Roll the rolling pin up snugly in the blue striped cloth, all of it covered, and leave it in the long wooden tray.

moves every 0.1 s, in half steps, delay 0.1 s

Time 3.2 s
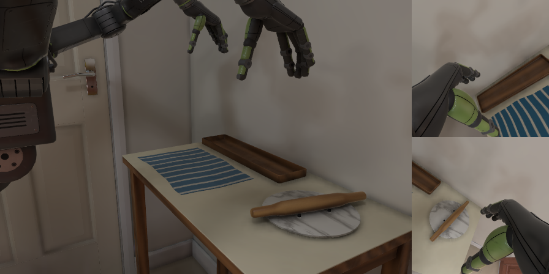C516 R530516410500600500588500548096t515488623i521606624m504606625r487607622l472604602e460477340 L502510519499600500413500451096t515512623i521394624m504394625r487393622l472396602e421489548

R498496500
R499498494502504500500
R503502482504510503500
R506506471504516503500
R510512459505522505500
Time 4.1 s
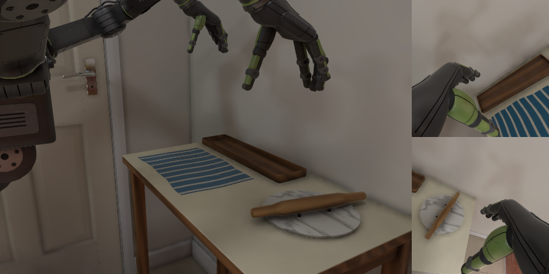C516 R534521397495600509596502527096t515488623i521606624m504606625r487607622l472604602e459486334 L502510519499600500413500451096t515512623i521394624m504394625r487393622l472396602e421489548

R509550449514540514500
R510560457514540516500e504562486
R511568469514538518500e513568494
R510572483511538520500e522570501
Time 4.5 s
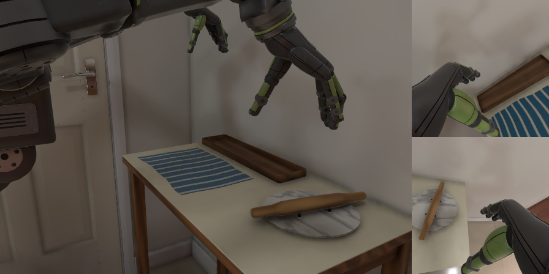C516 R536533386488597522599512498096t515488623i521606624m504606625r487607622l472604602e458499330 L502510519499600500413500451096t515512623i521394624m504394625r487393622l472396602e421489548

R510574501509536520500e533570513
R512572518507534519500e540572520 L498498502
R511568534503532519500e546566531
R513556548500528514500e549552539
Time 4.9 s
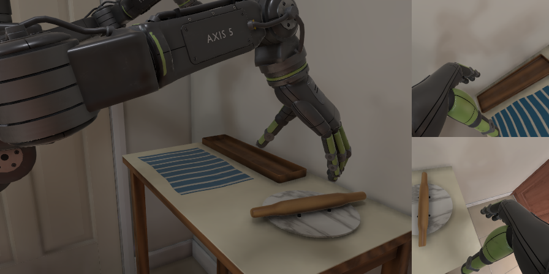C516 R539549386481592534592529473096t515488623i521606624m504606625r487607622l472604602e464515332 L502510519499600500413500451096t515512623i521394624m504394625r487393622l472396602e421489548

R515546561496524512500e554542548
R516534569493524507500e555532554
R516520571490522503500e556520561
R516508571486518498500e554508562
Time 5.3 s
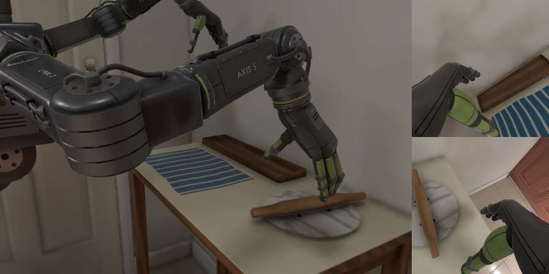C516 R543561399480591537582536455096t515488623i521606624m504606625r487607622l472604602e476524342 L502510519499600500413500451096t515512623i521394624m504394625r487393622l472396602e421489548

R516496569485516494500e551496564
R517486565483514490500e547492565
R516478559482510485500e541484563
R515472553480508483500e536480560
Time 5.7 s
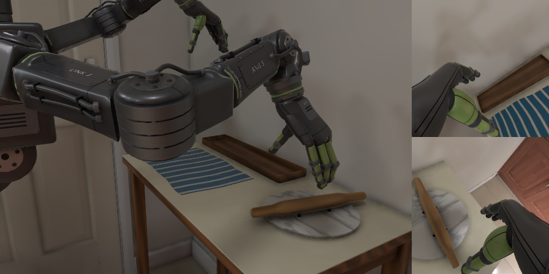C516 R548561413488595528576527441096t515488623i521606624m504606625r487607622l472604602e487524356 L502510519499600500413500451096t515512623i521394624m504394625r487393622l472396602e421489548

R512466546481506481500e530474555
R510464540482504481500e522472544
R508466531486502484500e517476537
R506470525490502486500e514482532
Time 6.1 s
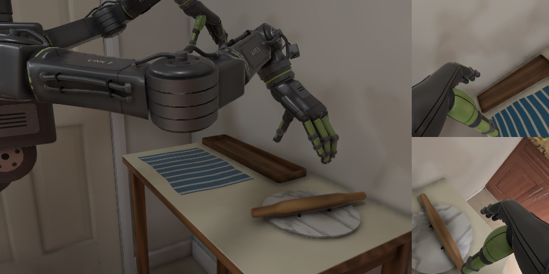C516 R552555423502599514575508435096t515488623i521606624m504606625r487607622l472604602e494518367 L502510519499600500413500451096t515512623i521394624m504394625r487393622l472396602e421488548

R504476517492502489500e510484526
R501482510493502493500
R499490506
hold
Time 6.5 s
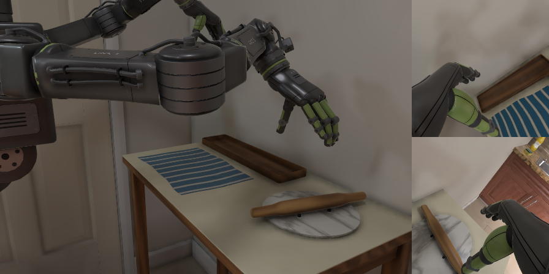C516 R554550427510599507575497433096t515488623i521606624m504606625r487607622l472604602e496515373 L502510519499600500413500451096t515512623i521394624m504394625r487393622l472396602e421488548

hold
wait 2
R496496501
R494494501
hold
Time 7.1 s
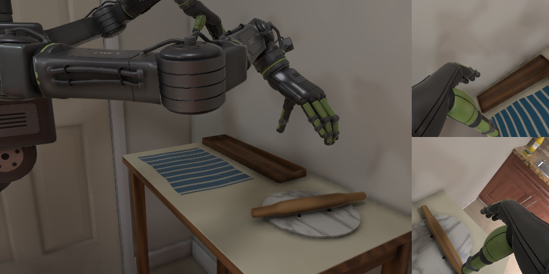C516 R554549427510599507574497433096t515488623i521606624m504606625r487607622l472604602e496515373 L502510519499600500413500451096t515512623i521394624m504394625r487393622l472396602e421488547

hold
hold
R500504502500504498500 L490518497500498500500
R503514505502510498500t500504501i500496501m500496500r500496500l500497502 L483542491t500496501i500504501m500505500r500505500l500503502
R507524509502514500500t500508502m500498500 L474568486500496500500t500491502m500503500
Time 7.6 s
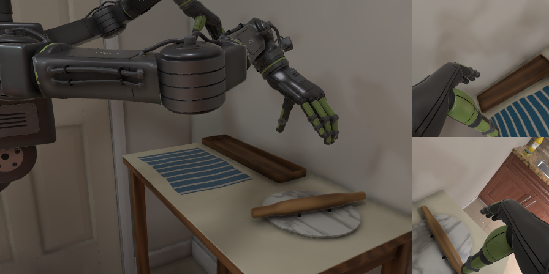C516 R554550427511599507574496432096t515488623i521606624m504606625r487607622l472604602e496515373 L502512519499600500413500451096t515512623i521394624m504394625r487393622l472396602e421489548

R508528511502518500500t500503501m500496500r500496500 L468586481500494500500t500497501m500504500
R510532512502520498500t500503500i500497500m500499500r500496500l500497502 L466596481500492500500t500496500i500505500m500505500r500505500l500504502
R510532512502520498500t500509501i500495501m500497500r500494500l500496502 L465596479500494500500t500496500i500506500r500505500
R510534512502520498500t500504500i500495500m500495500r500496500 L463598478500494500500t500496500m500505500r500505500
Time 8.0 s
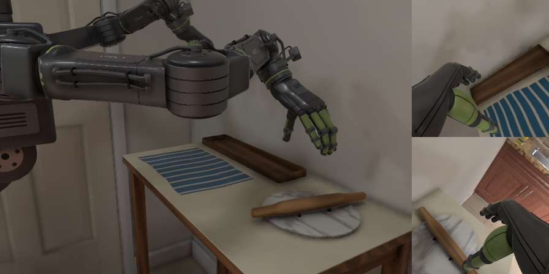C516 R556556429512599507564498424094t515493625i521601625m504603625r488602622l472601604e497518378 L496530515500600500415500447093t515506625i521400625m504399625r488399622l472399604e419497553

R510532512502520498500t500503500i500495500r500495500 L463598478500494500500t500496500i500505500m500505500r500505500l501506503
R510532512502520498500t500501499m500495500r500495500l500498501 L465598479500492500500t500496500i500505500m500505500r500505500
R510532512502522498500t500503500i500496500m500495500r500495500l501494503 L467598479500492500500t500491500i500505500m500505500r500505500l500507503
R510534512502522498500t500504500i500496500m500495500r500495500l501498501e504508539 L465598479500494500500t500496500i500505500m500505500r500505500l500502501
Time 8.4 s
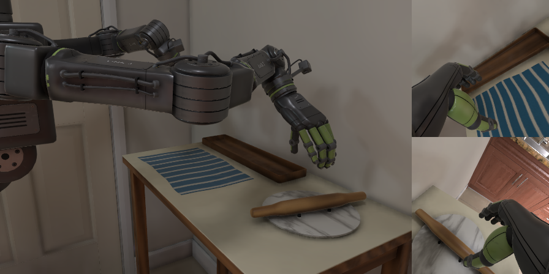C516 R560565432514599507550499413081t515500625i521594626m504597625r488594622l472597606e499523387 L488555509500600501418500442078t515499625i521408625m504406625r488407622l473406608e419511555

R510532512502520498500t500504500i500496500m500490500r500495500l501493502e503506537 L465598479500494498500t500492500i500505500m500510500r500505500l500505501
R511528510502518498500t500504500i500496500m500495500r500495500l500497501e501516536 L467594479500494498500t500497500i500505500m500505500r500505500l500504501
R507528509500518500500t500503500i500496500m500495500r500496500l500496501e500516540 L469584479500494500500t500497500i500505500m500505500r500505500l500506501
R505522507500514500500t500504500i500496500m500497500r500497500l500498501 L476564486t500497500i500504500m500504500r500505500
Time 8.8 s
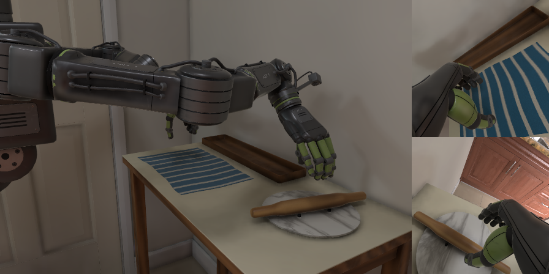C516 R562572434516599506538500407070t515504625i521590626m504588625r488589622l473590608e499524393 L481574505501600501421501439064t515493625i521413625m504414625r488412621l473412609e419520554

R503512505500508498500i500497500 L483540491500498500500i500503500
R500504502t500507500i500497500m500498500 L491518495t500497500m500502500
R498498502500502500500t500514500i500492500m500496500 Lt500495500i500504500m500501500
Rt500502500i500499500m500499500l500499500 Lt500499500i500501500
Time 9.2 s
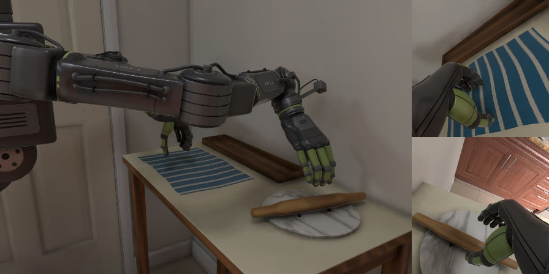C516 R564575435517598505531500405062t515508625i521585626m504586625r488586622l473589609e499526397 L478584503501600501422501437058t515490625i521417625m504418625r488417622l472415610e420526553

Rt500496500i500502500l499502499
Rm500502500l499501499 Li500498500
Rl499500500 Li500499500
Rl500499500 L498496502
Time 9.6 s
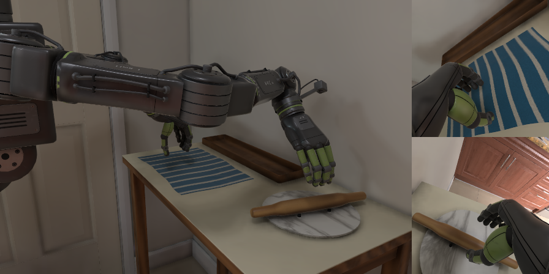C516 R564575435516599505530500405060t515510625i521585626m504585625r488586622l472589609e499526398 L478584503500600501422501437055t515488625i521419625m504418625r488417622l472415610e420526553

hold
L496496501
hold
hold
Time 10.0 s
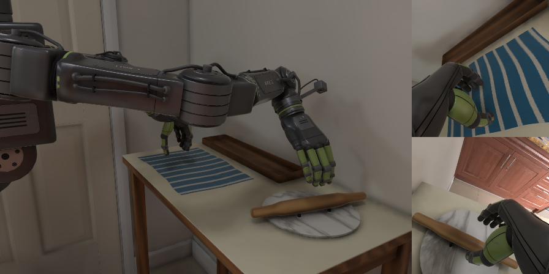C516 R564575435516599505531500405062t515508625i521585626m504585625r488586622l472588609e499526398 L478584503500600501422501437056t515489625i521418625m504418625r488417622l472415610e420525553

hold
R493518495 L498514500
R489540490t500503500i500497500m500496500r500496500l500496500 L500530500
R490550488502498500500i500498500m500499500 L500536500498498500500e497528495
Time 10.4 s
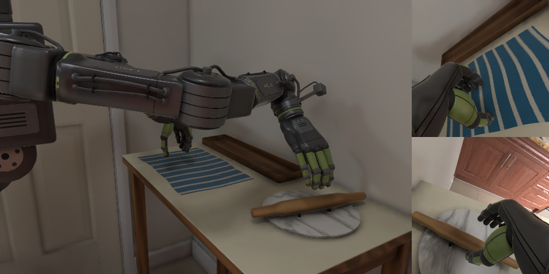C516 R563578434516599505531500405062t515508625i521585626m504585625r488586622l472588609e499527397 L477586503500600501422501437056t515489625i521418625m504418625r488417622l472415610e420526553

R491550491i500496500m500496500r500496500l500495500 L500534500
R493546493t500503500i500496500m500496500r500497500 L500530500
R494538499t500504500i500495500m500495500r500495500l500496500 L498526500
R496530501i500495500m500495500 L498520500
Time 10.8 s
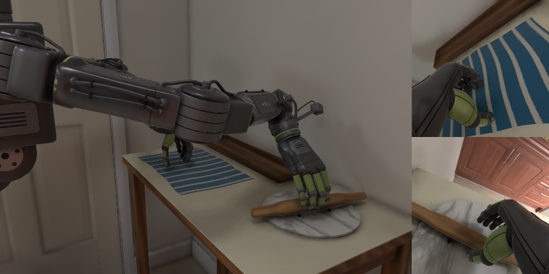C516 R562590433516599506532501405052t515513625i521580626m504580625r488580622l472582609e497533395 L478594503500600500423500437056t515489625i521418625m504418625r488417622l472415610e419532552

R496522499t500504500i500495500m500495500r500495500l500495500 L498516502
R498510500t500504500i500496500m500496500 L498514502
Rt500504500 L498512500
Ri500498500
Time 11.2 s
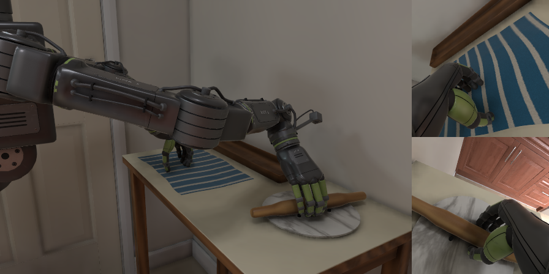C516 R562594433516599506531501405043t515517625i521575626m504575625r488576622l472577609e497535396 L478597503500600500423500437056t515489625i521418625m504418625r488417622l472415610e419533551

Rt500507499i500496500m500497500 L498500500
Rt500503500i500498500m500499500r500497500l500497500
Rt500507498i500495499m500497499
R498498500t500508498i500496499r500493500l500493500
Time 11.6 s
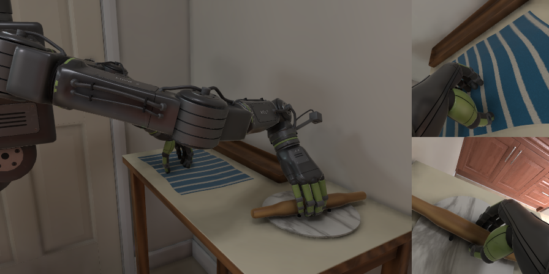C516 R562594433516599506531501405036t516521624i521572626m504573625r488574622l472575609e497535396 L478598503500600500423500437056t515489625i521418625m504418625r488417622l472415610e419534551

Rt500512497i500494498m500497499 Lt500500499
Rt501511498i500494499
Rm500498500
Rt501511498i500493499m500497500r500497499l501498500 Lm500499500
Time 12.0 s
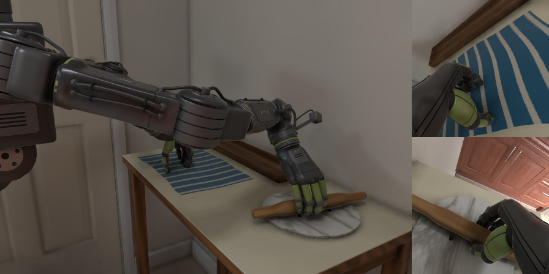C516 R562594433516599506532501405031t515524623i521570625m504570624r488569622l472570609e497535396 L478598503500600500423500437056t515488624i521418625m504418625r488417622l472415610e419534551

Rt501512498
Ri500492499m500497500l500498500 Lt500500501
hold
Rt501513497r500499500
